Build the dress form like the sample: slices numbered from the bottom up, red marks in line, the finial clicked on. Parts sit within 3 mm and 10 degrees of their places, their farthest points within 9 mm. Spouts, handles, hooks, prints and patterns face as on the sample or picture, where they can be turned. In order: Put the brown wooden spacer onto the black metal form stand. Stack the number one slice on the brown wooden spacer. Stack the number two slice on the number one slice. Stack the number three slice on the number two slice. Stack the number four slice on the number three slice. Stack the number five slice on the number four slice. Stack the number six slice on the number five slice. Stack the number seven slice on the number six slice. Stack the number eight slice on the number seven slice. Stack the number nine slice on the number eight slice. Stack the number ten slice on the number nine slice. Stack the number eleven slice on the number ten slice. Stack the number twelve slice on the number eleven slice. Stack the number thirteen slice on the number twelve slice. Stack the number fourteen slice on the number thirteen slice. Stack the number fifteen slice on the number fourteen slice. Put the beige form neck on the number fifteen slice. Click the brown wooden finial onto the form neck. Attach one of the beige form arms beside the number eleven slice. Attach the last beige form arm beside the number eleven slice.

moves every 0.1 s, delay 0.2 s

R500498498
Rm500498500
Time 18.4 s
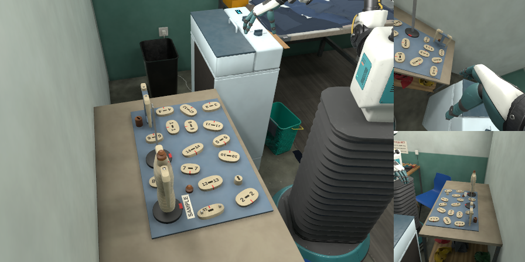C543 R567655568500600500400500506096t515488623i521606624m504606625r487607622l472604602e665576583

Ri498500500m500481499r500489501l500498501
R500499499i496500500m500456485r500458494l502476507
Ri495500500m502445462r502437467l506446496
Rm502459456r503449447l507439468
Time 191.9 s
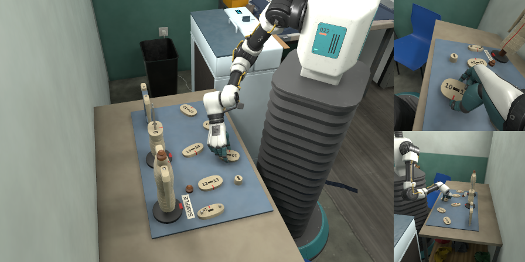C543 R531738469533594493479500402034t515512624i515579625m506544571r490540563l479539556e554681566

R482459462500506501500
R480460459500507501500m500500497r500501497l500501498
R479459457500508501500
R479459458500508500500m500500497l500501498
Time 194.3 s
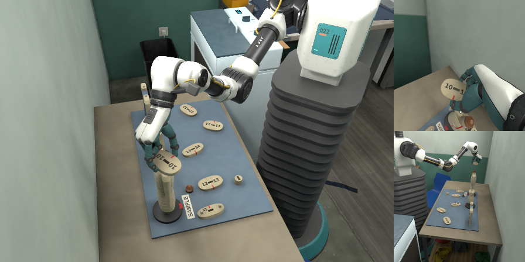C543 R479654384525594477431501428035t515512624i515579625m506545562r490542556l478541551e531650462

hold
R502498501500501500500
hold
hold
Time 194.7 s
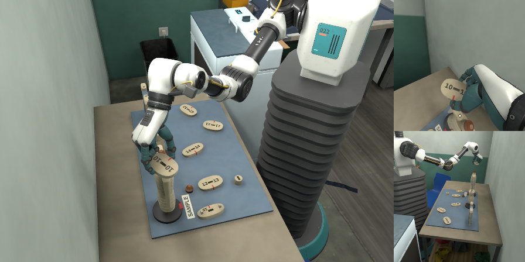C543 R477654383525594477431500428035t515512624i515579625m506545562r490542556l478541551e531649462

hold
hold
R502498501
R503498502
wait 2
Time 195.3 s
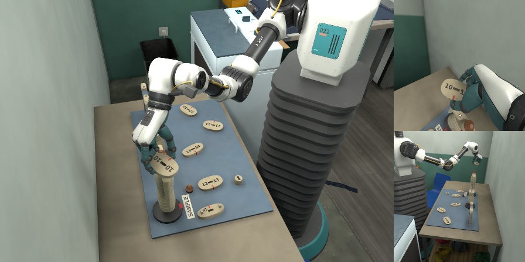C543 R478654383525594477430501429035t515512624i515579625m506545562r490542556l478541551e531649462

hold
B499500498
B497503489
B494506475
B491510459
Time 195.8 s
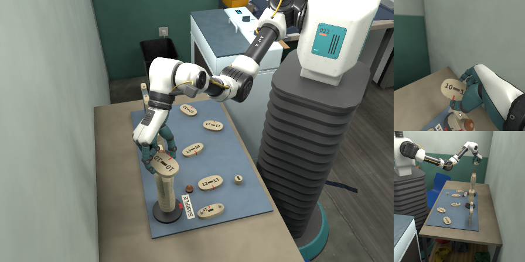C543 R478655383525594477430501429035t515512624i515579625m506545562r490542556l478541551e531649462

B488513447
R503497502 B486517436
B484519428
B484519425
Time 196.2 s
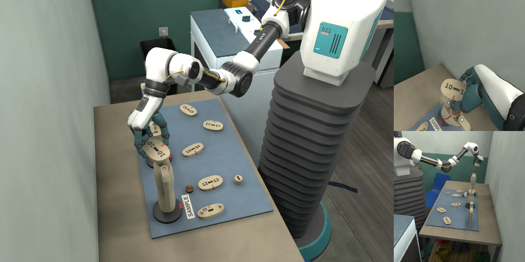C543 R471655399522594474423501436035t515512624i515579625m506545562r490542556l478541551e532649472

B484519423
B484519426
B485517433
B487514442
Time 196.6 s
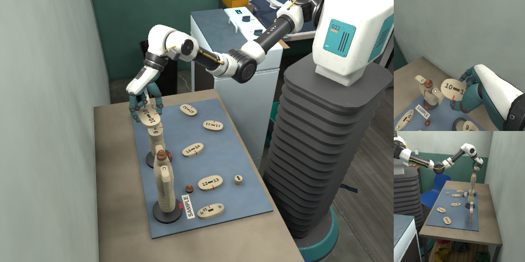C543 R463654434516594470411501454035t515512624i515579625m506545562r490542556l478541551e538649492

B490511453
B493508468
B496505483
hold
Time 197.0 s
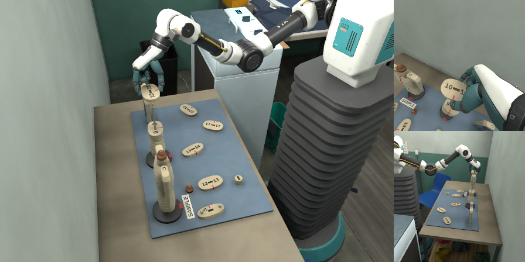C543 R462654463511594468405501470035t515512624i515579625m506545562r490542556l478541551e545649507

hold
hold
hold
hold
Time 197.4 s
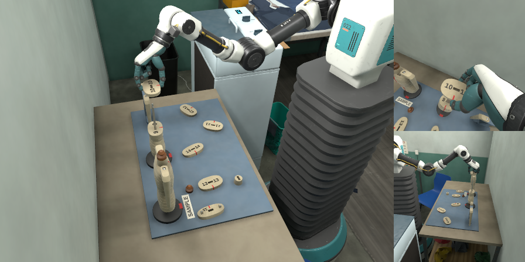C543 R462654468510594467404501473035t515512624i515579625m506545562r490542556l478541551e547649510

hold
hold
hold
hold
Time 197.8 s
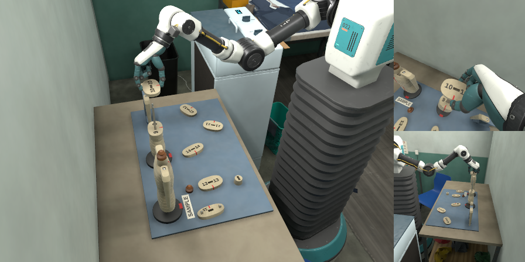C543 R462654468510594467404501473035t515512624i515579625m506545562r490542556l478541551e547649509

hold
R502499500
R502504499
R501512499
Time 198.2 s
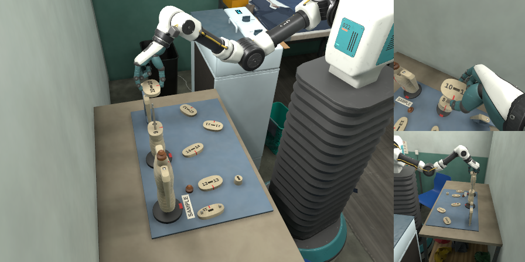C543 R462654468510594467404501473035t515512624i515579625m506545562r490542556l478541551e547649509

R500521498
R500525499500500501500
R501523499
R501515499
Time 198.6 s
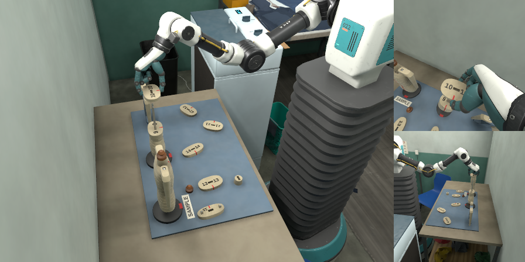C543 R461661467510594467404501473035t515512624i515579625m506545562r490542556l478541551e548651510

R502507499
hold
hold
hold
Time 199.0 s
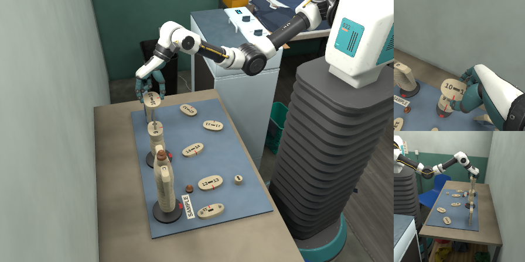C543 R461667467509594467404500473035t515512624i515579625m506545562r490542556l478541551e550655511

hold
R501500500499501501500
R501502500t502515499r500501500
R502504500
R502503500
R502504500
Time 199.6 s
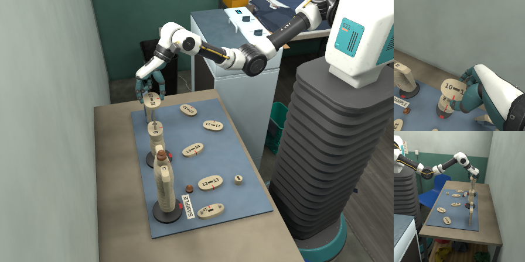C543 R461668467508594467403499474035t515512624i515579625m506545562r490543556l478541551e551656511

R501504499
R501505499
R502504499
R502504500
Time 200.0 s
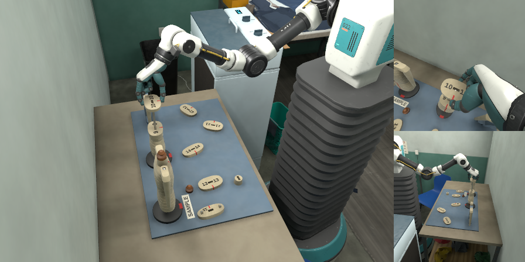C543 R461670467508594466403499474035t515512625i515579625m506545562r490543556l478541551e551657511

R502503500
hold
hold
hold
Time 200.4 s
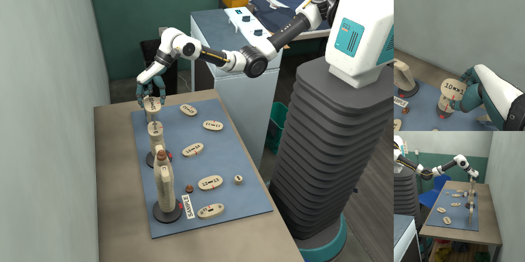C543 R461672467508594466403499474035t515512625i515579625m506545562r490543556l478541551e552658512

R502505500
R502513500t500516498
R502526500
R501533499
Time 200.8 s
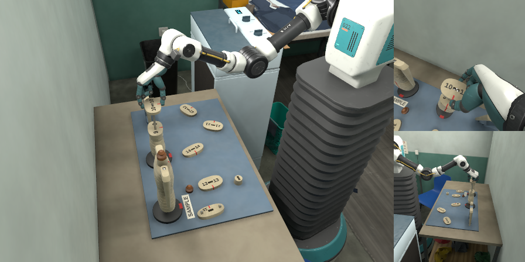C543 R461674467508594466403499474035t515512625i515579625m506545562r490543556l478541551e552659512

R502539499
R502535499
R502529500
R501519500
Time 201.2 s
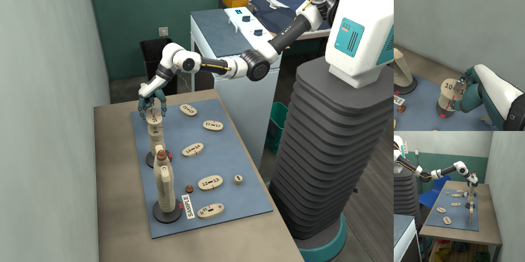C543 R461686467508594467403499474035t515512624i515579625m506545562r490543556l478541551e554663513

R501512500
R502508500
hold
R502500499
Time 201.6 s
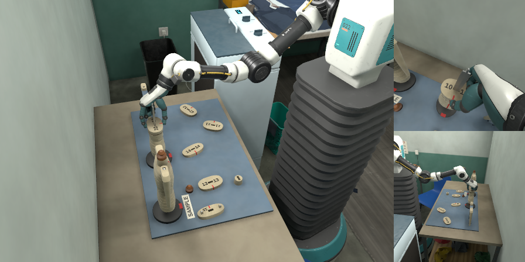C543 R461696467508594467403499474035t515512624i515579625m506545562r490543556l478541551e556665514

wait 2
R501498500t500508499i501492499
R501496501t500500501i500500501
R501492505t500498500i500502500
R500487511t500499500i500501500
R503483524500496500500t500498499i500502499
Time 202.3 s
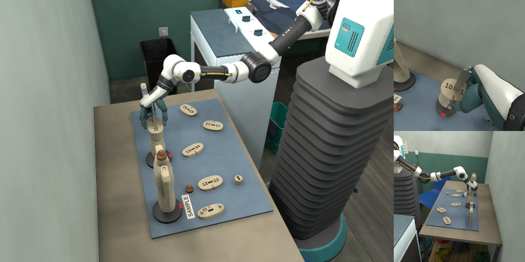C543 R461697467508594466403499474035t515512624i515579625m506545562r490543556l478541551e556665514

R508484536500492500500t500494500i500507500m500499502r500499501l500499501
R517491544500486500500t500494500i500508500m500499505r500500503l500499504
R525501545500482500500m500500506r500498506l500499503
R532511540500479500500m500500506r500499503l501499506
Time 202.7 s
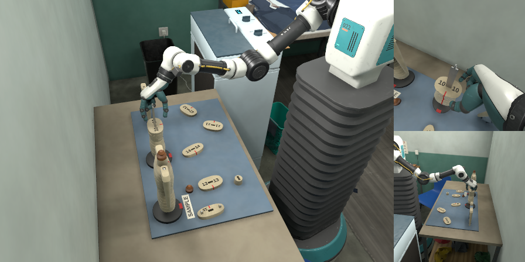C543 R462692476510594467405499469041t515509624i515583625m506545563r490543556l478541551e555667521

R535519532500479499500m500500506r500497504
R538526526500479499500m500499505r500498503l501499504
R539530522500479499500r500499503
R541533520500479500500r500500502
